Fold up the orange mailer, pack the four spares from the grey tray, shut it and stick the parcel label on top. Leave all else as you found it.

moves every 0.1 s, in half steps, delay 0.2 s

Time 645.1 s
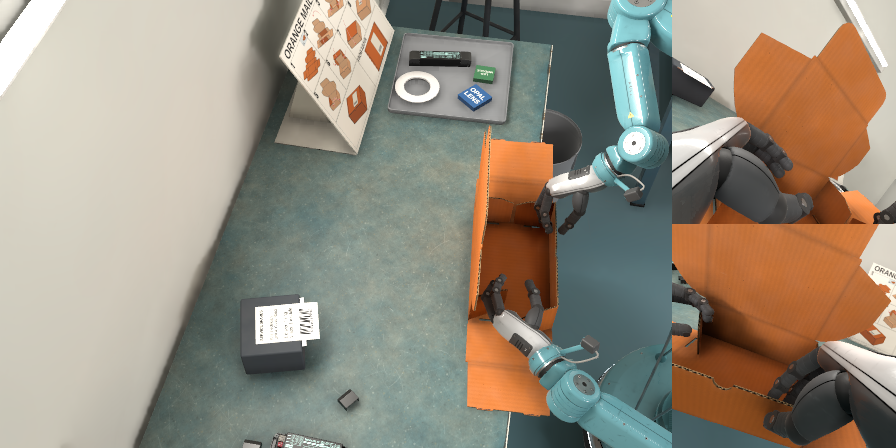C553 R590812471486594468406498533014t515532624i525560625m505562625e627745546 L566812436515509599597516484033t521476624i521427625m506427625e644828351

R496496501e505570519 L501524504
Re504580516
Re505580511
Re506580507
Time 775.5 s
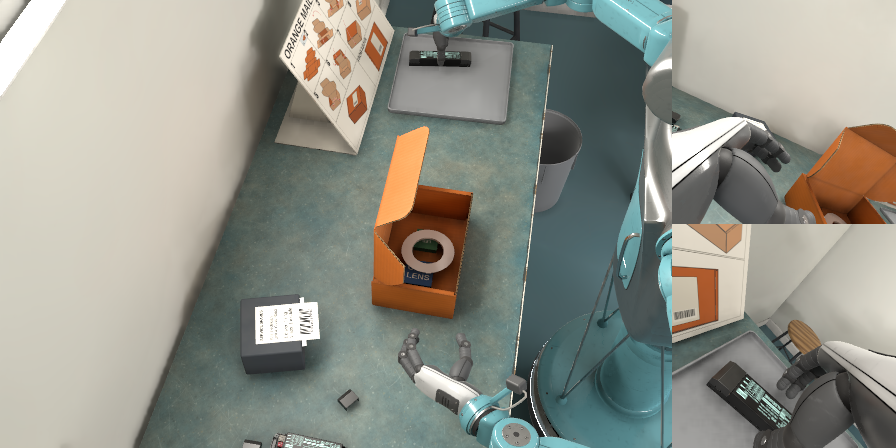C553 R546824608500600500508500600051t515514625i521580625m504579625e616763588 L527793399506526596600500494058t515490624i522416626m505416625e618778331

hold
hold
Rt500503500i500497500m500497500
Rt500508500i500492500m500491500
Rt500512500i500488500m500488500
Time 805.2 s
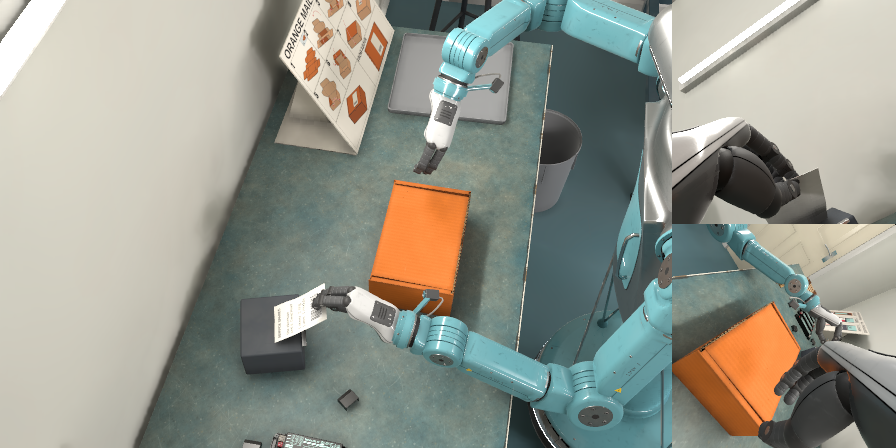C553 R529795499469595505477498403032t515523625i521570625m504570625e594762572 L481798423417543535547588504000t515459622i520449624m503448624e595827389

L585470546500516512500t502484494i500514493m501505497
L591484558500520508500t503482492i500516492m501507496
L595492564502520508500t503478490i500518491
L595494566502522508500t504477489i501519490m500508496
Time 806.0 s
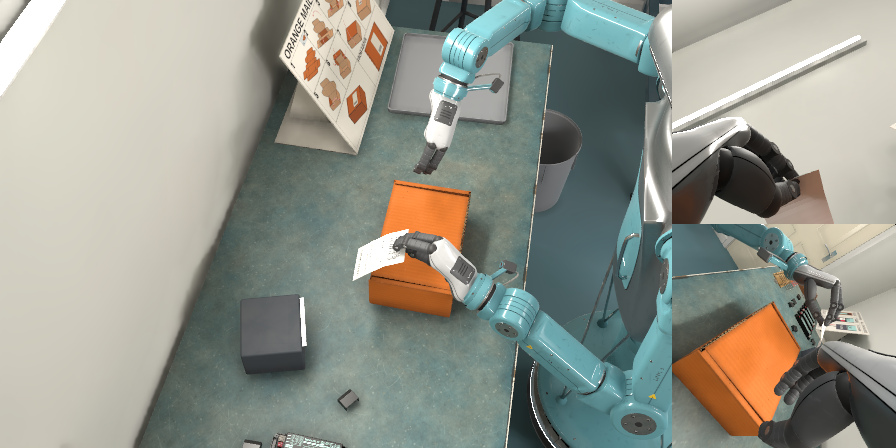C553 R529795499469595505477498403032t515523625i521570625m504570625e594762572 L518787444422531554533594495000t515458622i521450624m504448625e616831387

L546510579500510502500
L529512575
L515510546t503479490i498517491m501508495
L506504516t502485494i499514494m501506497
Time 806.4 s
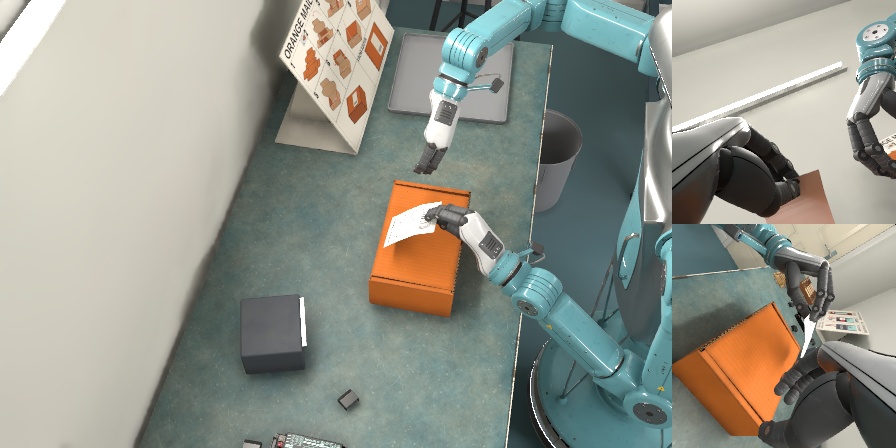C553 R529795499469595506477498403032t515523625i521570625m504570625e594762572 L531788460426528561530595493000t515458622i521449624m504448625e624832392

L500502502
Li496512494
L498504502t502483493i493509495m500507496
L496518506
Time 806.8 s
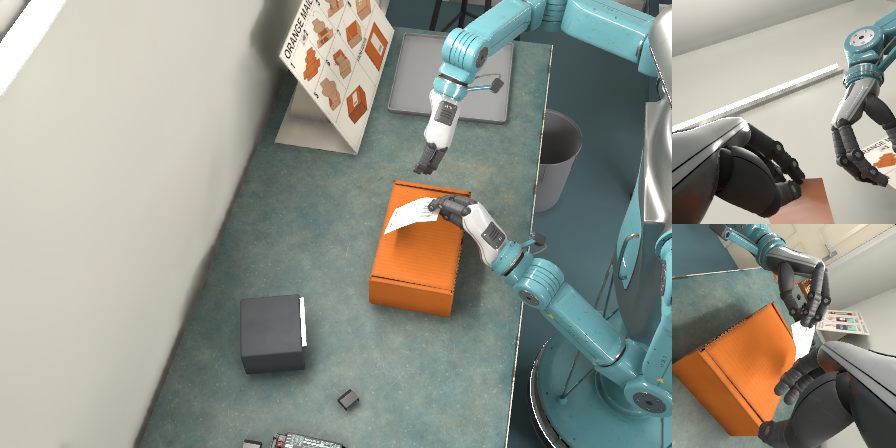C553 R529795499469595506477498403032t515523625i521570625m504570625e594762572 L532789464426528561530595493000t515460623i526452624m505447625e626833397

R496502492 L492536510
R483510460 L492544512t505484493i499512494
R469520423e453500443 L496542510
R462524403e445500425 L504538502
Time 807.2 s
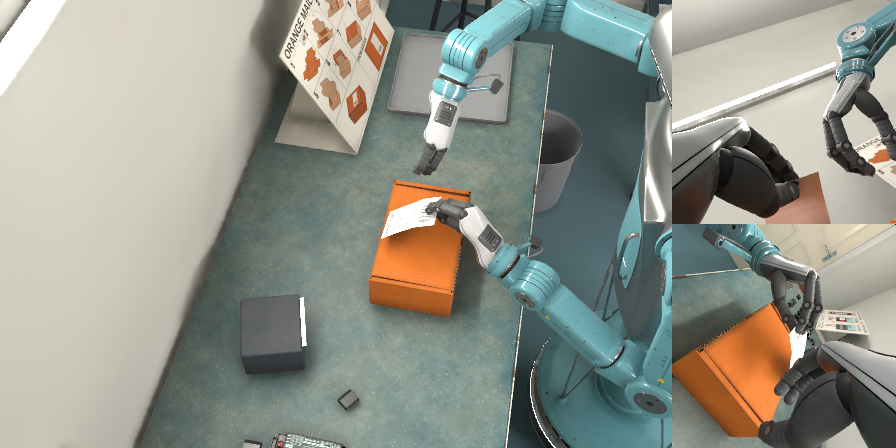C553 R528795498469595506476498403032t515523625i521570625m504570625e594762571 L531794466426528561530595493000t514459623i520450624m505448625e626833397

R460524401e448504417 L514532498
R462526407e456508415 L518528496
R468530417e465510423 L514526496
R479536448 L508516498
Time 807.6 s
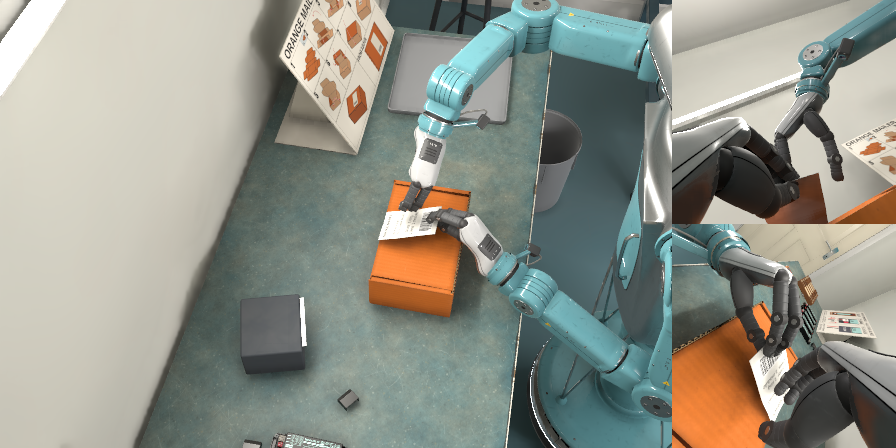C553 R520801478470595506477498403032t515523625i521570625m504570625e583762557 L533801467426528561530595493000t514460623i519450624m505448625e629833395

R492542478
R510528494
R524512494
R530510495 Lt506483494i500513494
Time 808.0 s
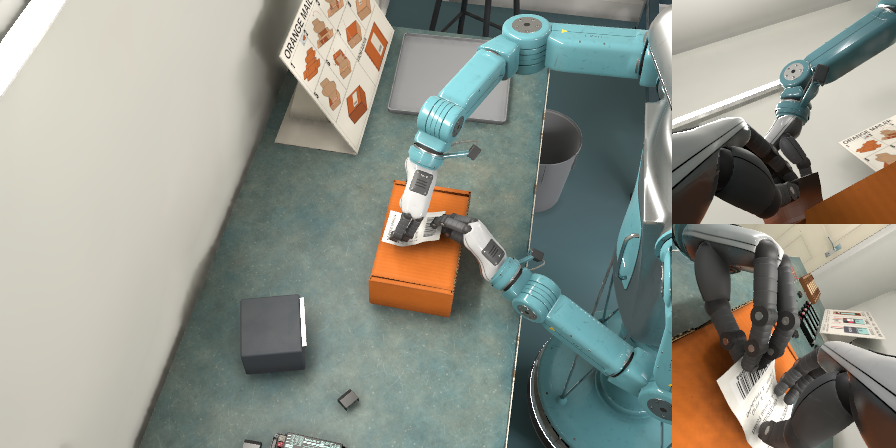C553 R517808468469595505477498403032t515523625i521569625m504570625e579765545 L534804466426528561530595493000t514460623i519450624m505449624e632832393

R530510495 Lt506482493i500514493
R522514496 L498504498t506478490i501516492m500507496
R512518498i501499501 Lt504481492i501513494m500506497
R508518498i502499501 Lt500493498i497504498m500502499
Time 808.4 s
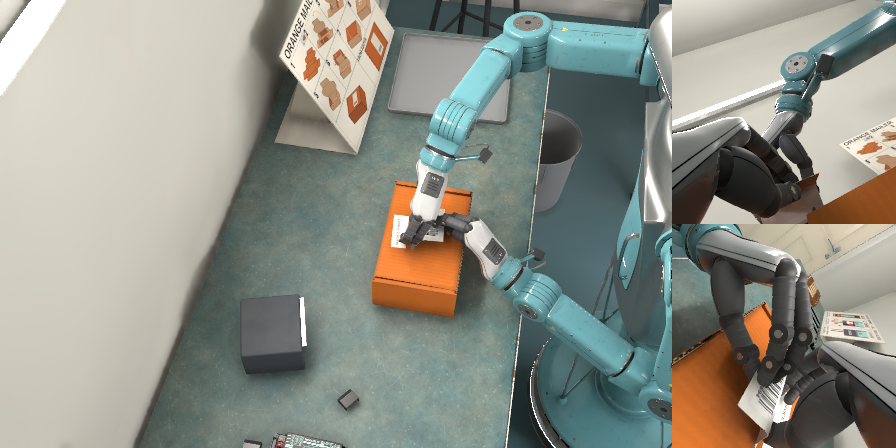C553 R521808467468595505476497403032t513524624i520571625m504570625e580766548 L534803466426528561530595493000t516461623i521451624m505448624e632832393

R508518500t504500500 Lt498501500i498499500m501500500
Lt499501500i499498500m500499500
Rt505500499 Lt499502500i499498500m500498500
R508520500i503500500 Lt499502500i499497500m500498500
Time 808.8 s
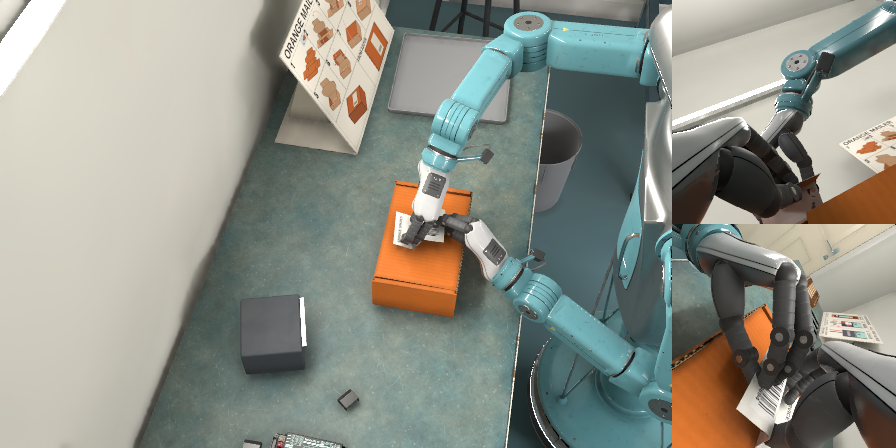C553 R522808467468595504476496403032t512523624i520570625m504570625e580767548 L535804466426528561530595493000t515462624i518450624m505447625e632832393

Rt506500500 Lt500506500i499493501m500492500
Lt500507500i501492501
Rt503502500i501498500 Lt500506500i502493501
Rt501506500i500496500m500498500 Lt500504501i502495501
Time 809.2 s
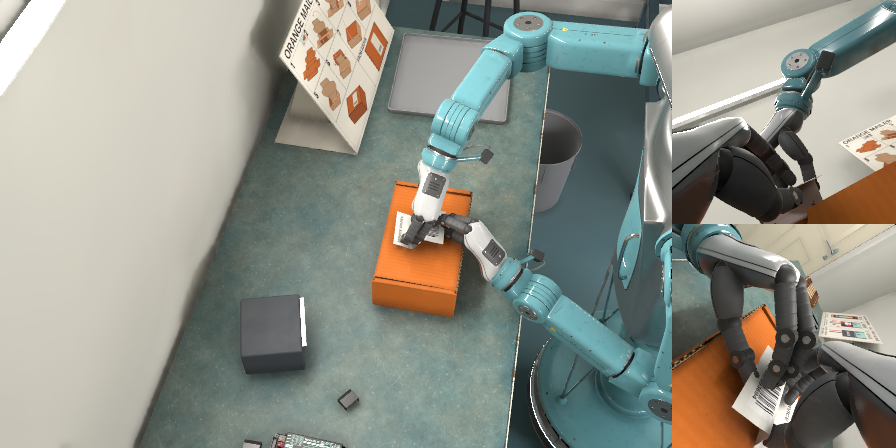C553 R522808467468595504476496403032t514523624i521570625m504570625e580767548 L534804466426528561530595493009t515467624i517445624m505441625e632832393

Rt501510499i500493499m500497500 L502500500i502497501m500499501
L520500494t500501500i502498500
Rt502506499i501496499 L538500487
Rt501500500i501498500m500501500 L548500483
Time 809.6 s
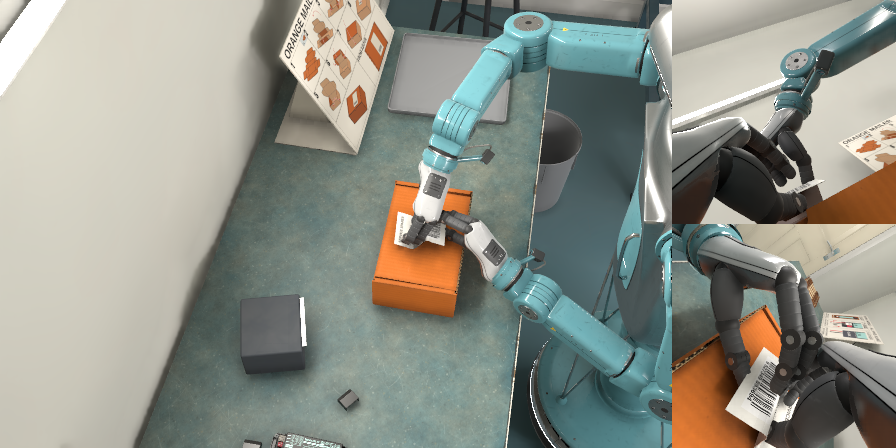C553 R522808467468595504476496403026t514528624i520568625m504568625e580767548 L535804466426528561530595493019t515473625i520439625m505438625e632832393

Rt500497500i501499500 L546500485t500499500
Rt500495501i501501500m500502500 L530500491t500497500
Rt500495501 Lt500496500
Ri501502501 L498500500
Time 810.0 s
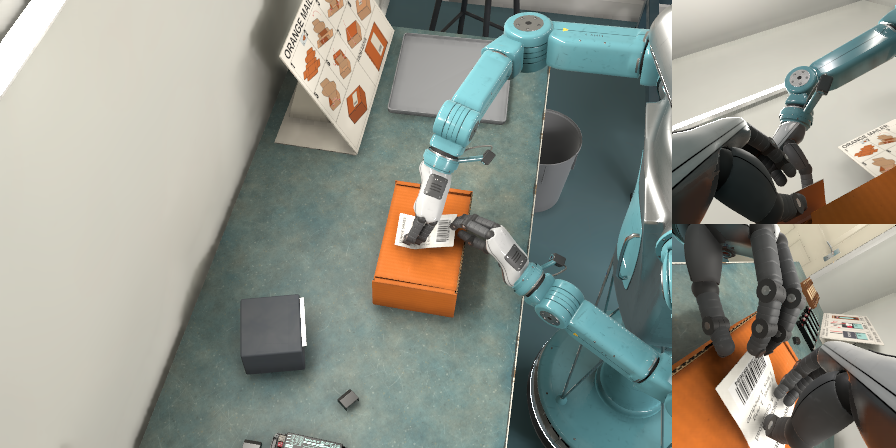C553 R523808466468595504477496403022t515531623i520567624m504568625e580767548 L545804463426528561530595493019t515472624i521438625m505438626e641830389

Rt500495501
R504516504 L498498494t500503500i500496500m500496499
R516512502504498498500t500495501i501502501 L497490458t500509500i500491500m500491499
R530506499504496498500 L494482420t500514500i500486500m500486500
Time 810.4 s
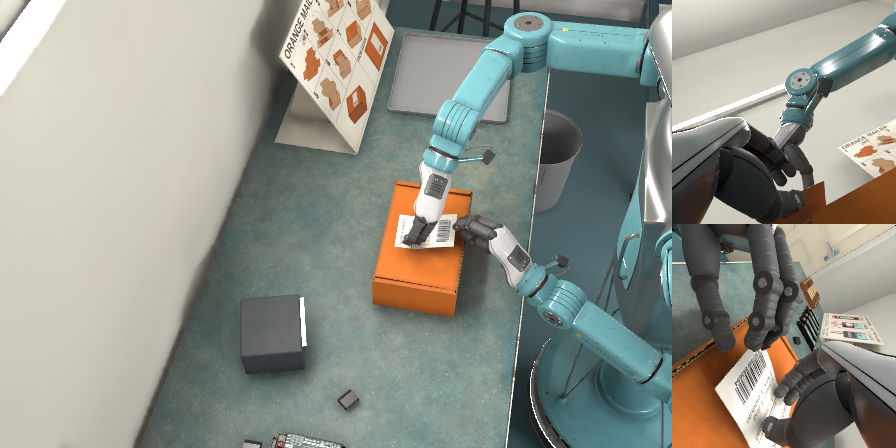C553 R523808466468595504477496403025t515529623i520567624m504569625e580767548 L545804462426528561530595493016t515469624i521438625m505437626e643829388

R538504493 L492476402t500515500i500485500m500486500
R538506493m500501500 L492474400
R538506495t500499500i501502500 L492472400m500495500
R538506495 L492474400
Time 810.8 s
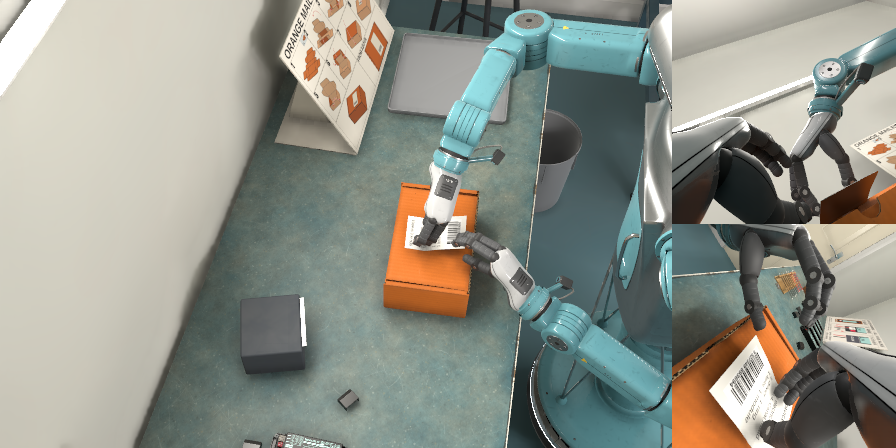C553 R528808465468595505478497402029t515525624i520568625m504569625e581767550 L544800446426528561530595492047t515484624i521422625m504422625e642825376

R538506493i501502501e502494506 L492474400
R534500493i501502501 L492474400
R524472498 L492474398
R516442510t500496500i501505500m500503500 L492476406
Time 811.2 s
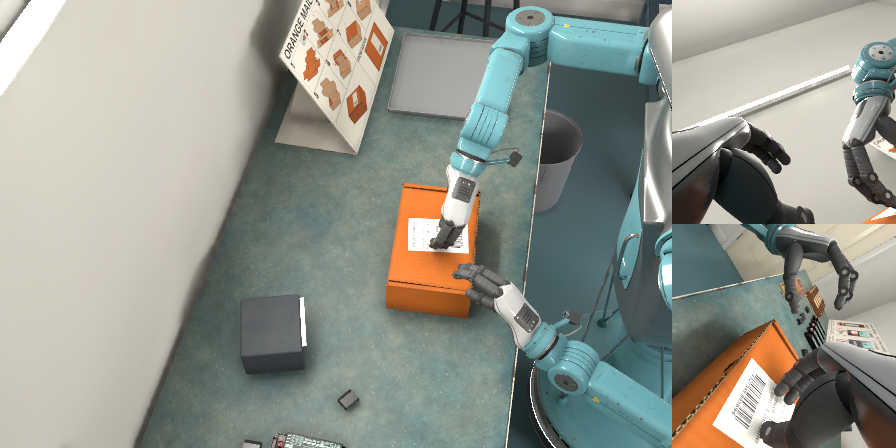C553 R536808464469595505478498402031t515524624i521570625m504570625e581766552 L542794424426529562530595492053t515487624i521419625m504419625e643813356

R521440540t500491501i500509500m500509501 L495486440
R535460569t501489501i500509500m500510501 L498496478
R544474587m500507500
R548480589
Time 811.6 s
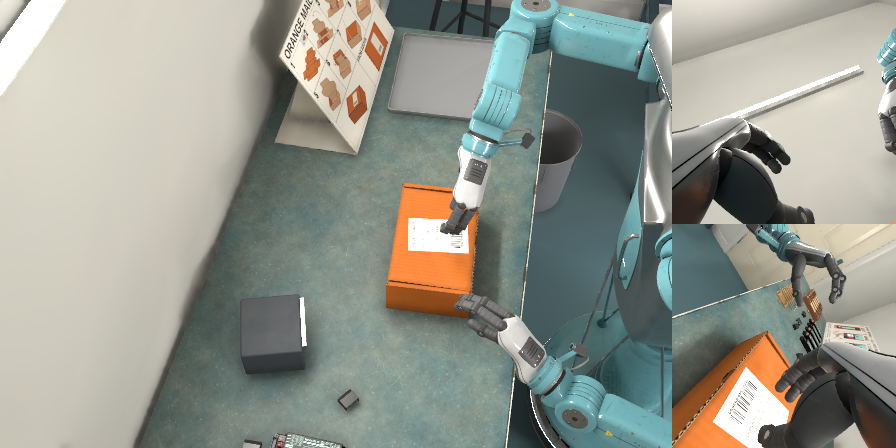C553 R541798469469595505478498402044t515518624i522577626m504576625e583761556 L541790409426528562530595492053t515487624i521419625m504419625e646799344

R548482589e567488579 L500502498500500500500
R548484591
R546482591
R546484591
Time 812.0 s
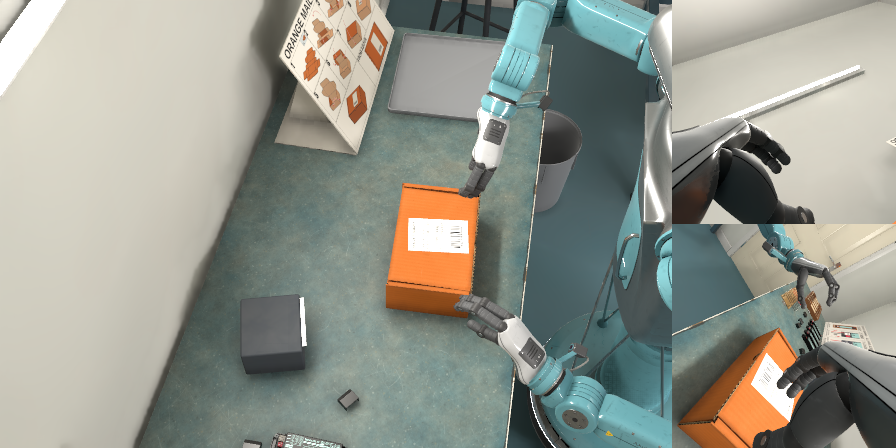C553 R551794488469595505478498402053t515513625i522581626m504581625e595759573 L541790409426528561530595493053t515487624i521419625m504419625e646799344

R548484591
R546484585
R529490553
R510498520
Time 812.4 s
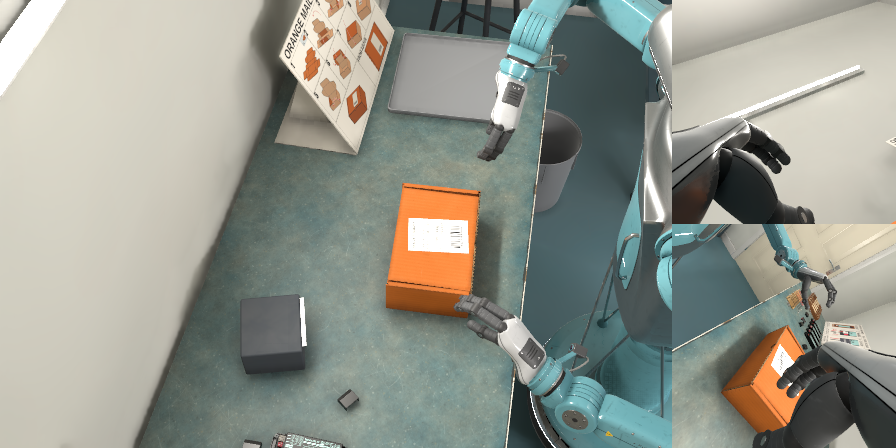C553 R561790507468595505478498402053t515512625i522581626m504581625e613759587 L541790409426528561530595493053t515487624i521419625m504419625e646799344

L498500500
hold
hold
hold
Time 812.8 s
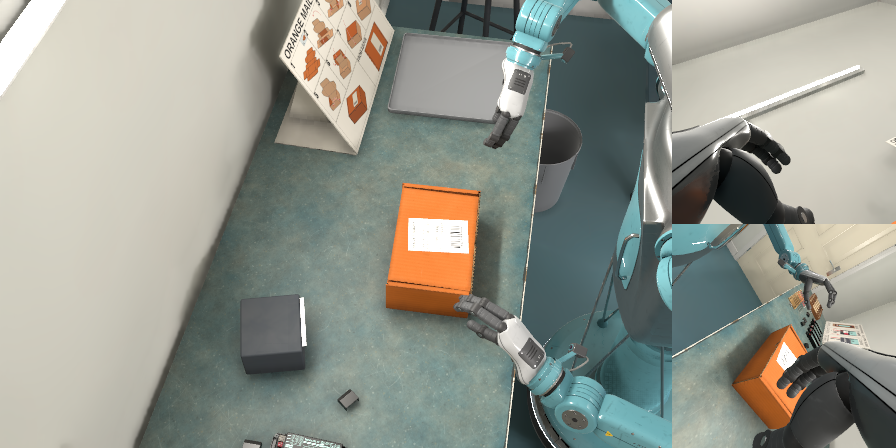C553 R563789512469595505478498402053t515512625i522581626m504581625e621758590 L541790409426528561530595493053t515487624i521419625m504419625e646799344

hold
hold
hold
hold
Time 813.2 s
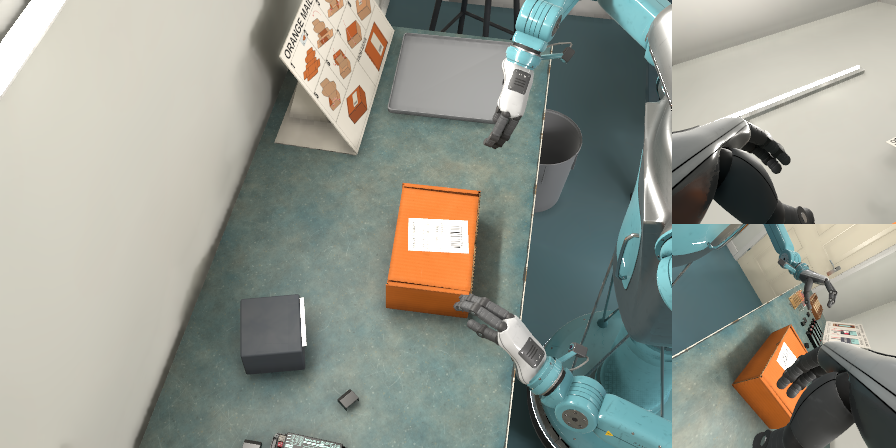C553 R563789512469595505478498402053t515512625i522581626m504581625e621758590 L541790409426528561530595493053t515487624i521419625m504419625e646799344

hold
hold
hold
hold
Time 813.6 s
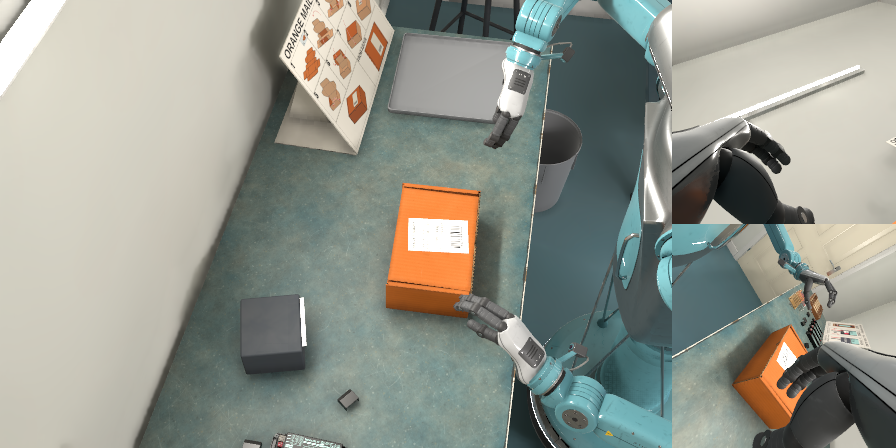C553 R563789512469595505478498402053t515512625i522581626m504581625e621758590 L541790409426528561530595493053t515487624i521419625m504419625e646799344

done
